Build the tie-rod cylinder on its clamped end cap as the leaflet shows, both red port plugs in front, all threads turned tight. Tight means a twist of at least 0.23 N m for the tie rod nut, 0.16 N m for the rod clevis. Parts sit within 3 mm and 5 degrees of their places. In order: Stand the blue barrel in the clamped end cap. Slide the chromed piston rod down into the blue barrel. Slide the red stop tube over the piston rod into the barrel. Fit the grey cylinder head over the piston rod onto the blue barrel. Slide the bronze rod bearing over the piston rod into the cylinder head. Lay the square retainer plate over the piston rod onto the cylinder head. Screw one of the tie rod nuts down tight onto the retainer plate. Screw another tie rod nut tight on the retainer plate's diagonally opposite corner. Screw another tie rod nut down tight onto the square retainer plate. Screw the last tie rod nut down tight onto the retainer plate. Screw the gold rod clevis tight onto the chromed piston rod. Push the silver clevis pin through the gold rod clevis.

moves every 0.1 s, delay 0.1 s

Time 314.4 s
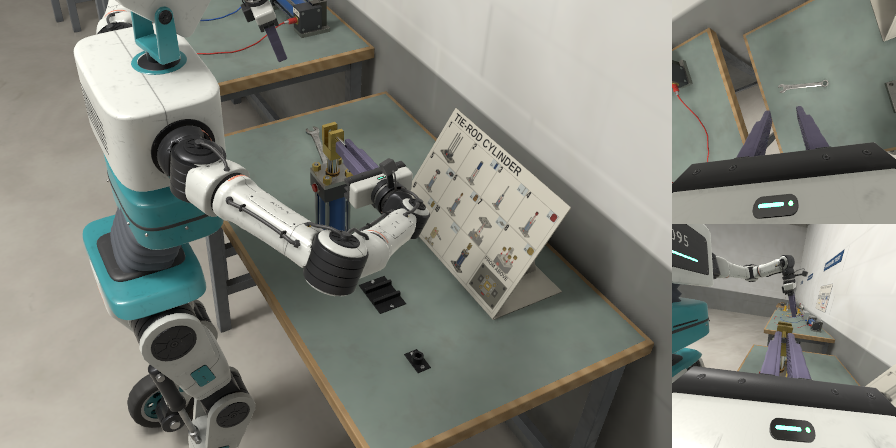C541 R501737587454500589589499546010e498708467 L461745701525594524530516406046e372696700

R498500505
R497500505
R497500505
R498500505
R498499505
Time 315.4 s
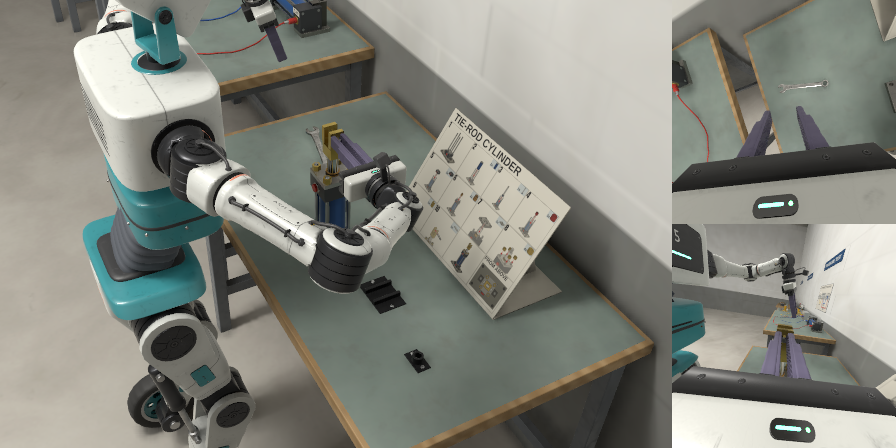C541 R498737592454500589589499546010e500709469 L461745701525594524530516406046e372696700

hold
R500500500500500500520
hold
hold
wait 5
R505500491e497494495
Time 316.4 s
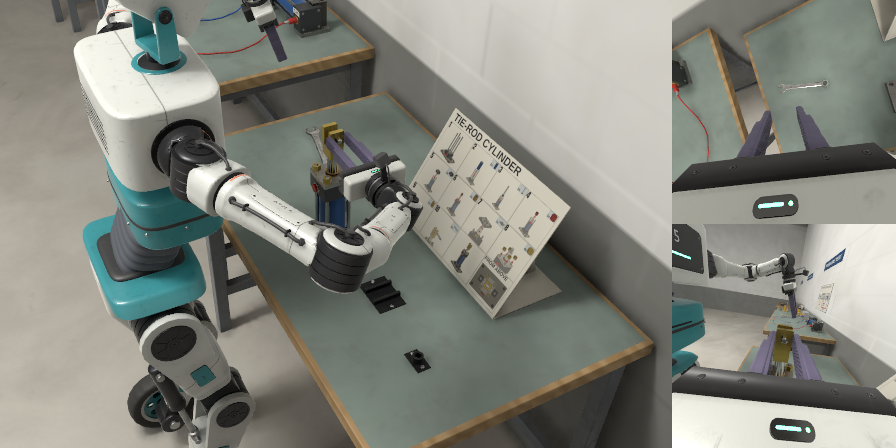C541 R498737592454500589589499546030e500709469 L461745701525594524530516406046e372696700

R510500480498500500500
R518502470492501501500
R523504465484503502500
R526506464475505503500
R527507465468508504500
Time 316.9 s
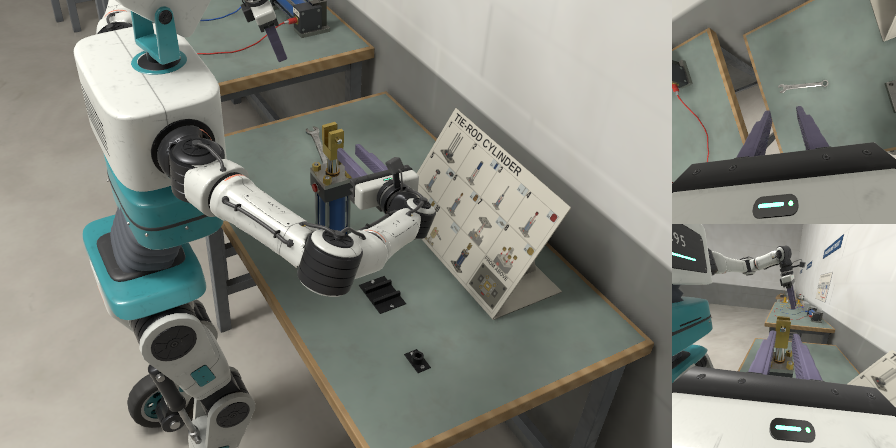C541 R506738581456511589590506544030e495705463 L461745701525594524530516406046e372696700

R527508468466511504500
R526508470467514503500
R525507472468517502500
R525506472469519501500
R526506471470521500500
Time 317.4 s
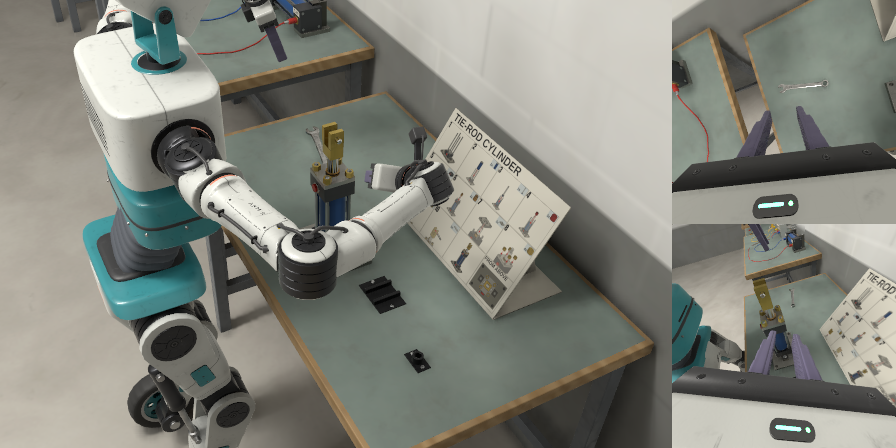C541 R520742563473560576595530511030e488699457 L461745701525594524530516406046e372696700

R526506471472523498500
R526505471474524496500
R527504469475525494500e505486506
R529502467477527491500
R530500466479527489500
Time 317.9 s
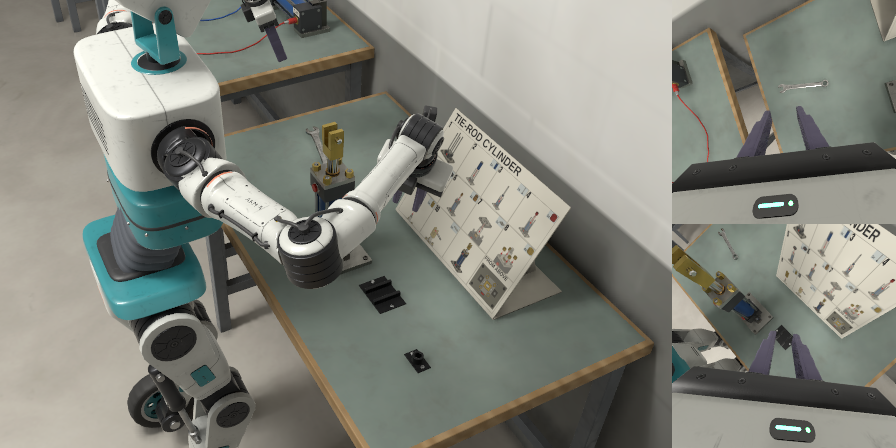C541 R535744547504591541588516456030e489694458 L461745701525594524530516406046e372696700

R529501465483525489500
R528501467486521489500
R522501474490515492500
R514501483494508495500
R507501492497504498500
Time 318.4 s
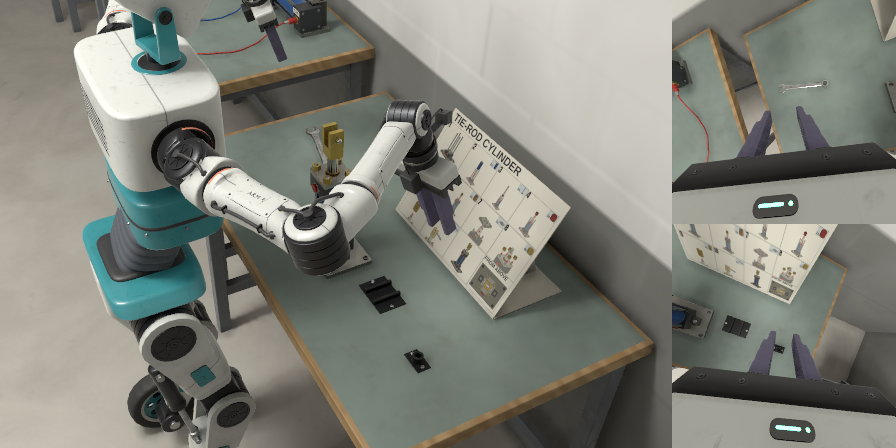C541 R550744530532595506562484423030e491691461 L461745701525594524530516406046e372696700

R502500497499501499500
R500500500
hold
hold
hold
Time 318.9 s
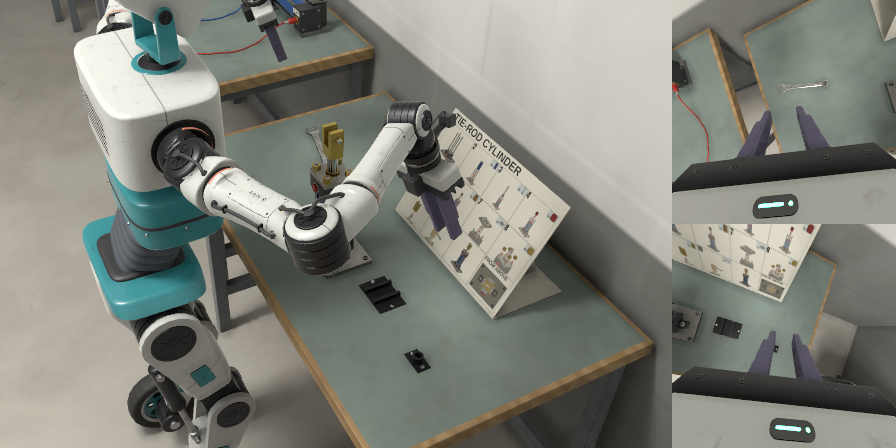C541 R551745527534594503559481422030e491691461 L461745701525594524530516406046e372696700

hold
hold
hold
hold
hold
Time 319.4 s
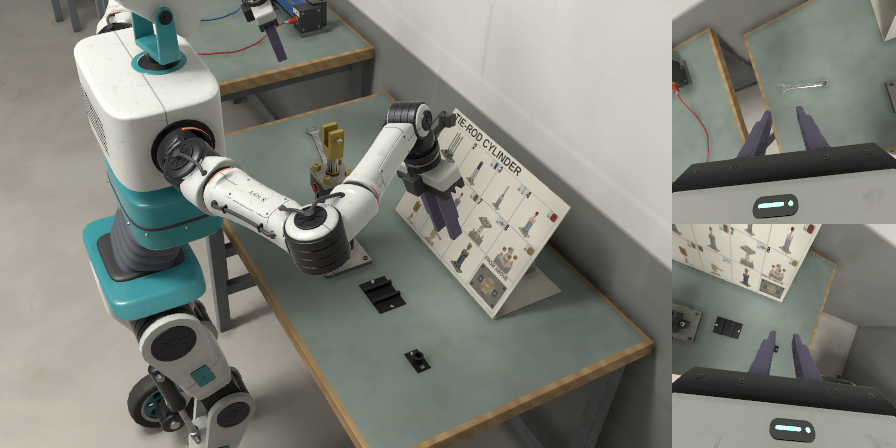C541 R551745527534594503560481422030e491691461 L461745701525594524530516406046e372696700

hold
hold
hold
hold
hold
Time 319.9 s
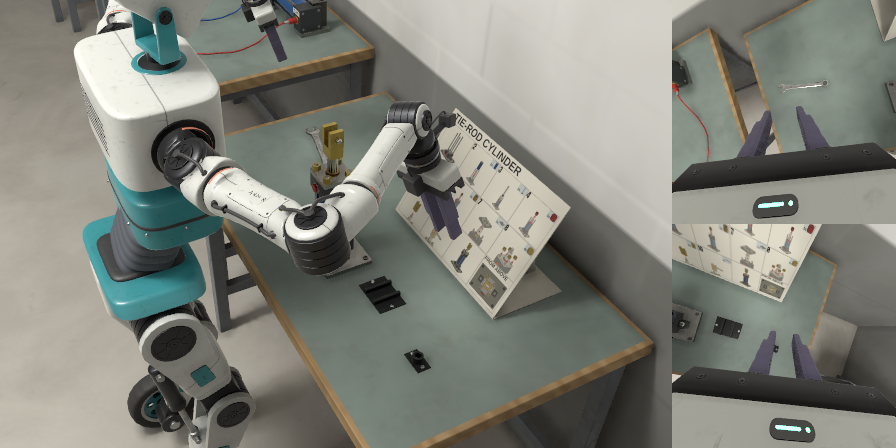C541 R551745528534594503560481422030e491691461 L461745701525594524530516406046e372696700

done
